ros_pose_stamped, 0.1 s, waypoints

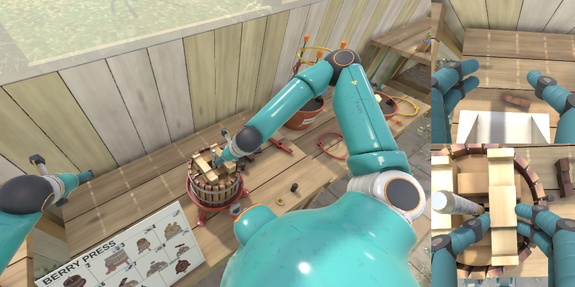R 430 -103 283, 46 -1 -89, 1 -100 2, 25, tips 0 -21 144, 12 21 146, -12 21 146. L 517 358 413, 65 0 -76, 0 -100 0, 57, tips 0 37 145, 12 -36 146, -12 -37 147. Base. Camera 56 173 905, 56 -35 -75, -54 -84 -1
right_pose: {position: {x: 0.4303, y: -0.1027, z: 0.2834}, orientation: {x: 0.972, y: 0.009, z: 0.236, w: 0.007}}
right_gripper: {position: 0.0249}
right_thumb: {thumb_x: 0.0000, thumb_y: -0.0209, thumb_z: 0.1445}
right_index: {index_x: 0.0115, index_y: 0.0212, index_z: 0.1461}
right_middle: {middle_x: -0.0115, middle_y: 0.0209, middle_z: 0.1461}
left_pose: {position: {x: 0.5173, y: 0.3583, z: 0.4130}, orientation: {x: 0.939, y: 0.002, z: 0.344, w: 0.001}}
left_gripper: {position: 0.0567}
left_thumb: {thumb_x: 0.0000, thumb_y: 0.0372, thumb_z: 0.1452}
left_index: {index_x: 0.0115, index_y: -0.0360, index_z: 0.1464}
left_middle: {middle_x: -0.0115, middle_y: -0.0370, middle_z: 0.1470}
base: {forward: 0.0000, left: 0.0000, turn_left: 0.000}

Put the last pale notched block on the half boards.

right_pose: {position: {x: 0.4303, y: -0.1027, z: 0.2794}, orientation: {x: 0.972, y: 0.009, z: 0.237, w: 0.007}}
right_gripper: {position: 0.0111}
right_thumb: {thumb_x: 0.0000, thumb_y: 0.0021, thumb_z: 0.1337}
right_index: {index_x: 0.0115, index_y: 0.0022, index_z: 0.1393}
right_middle: {middle_x: -0.0115, middle_y: 0.0010, middle_z: 0.1391}
left_pose: {position: {x: 0.5173, y: 0.3582, z: 0.4137}, orientation: {x: 0.939, y: 0.002, z: 0.344, w: 0.000}}
left_gripper: {position: 0.0570}
left_thumb: {thumb_x: 0.0000, thumb_y: 0.0375, thumb_z: 0.1452}
left_index: {index_x: 0.0115, index_y: -0.0359, index_z: 0.1465}
left_middle: {middle_x: -0.0115, middle_y: -0.0372, middle_z: 0.1469}
base: {forward: -0.0001, left: -0.0001, turn_left: 0.000}
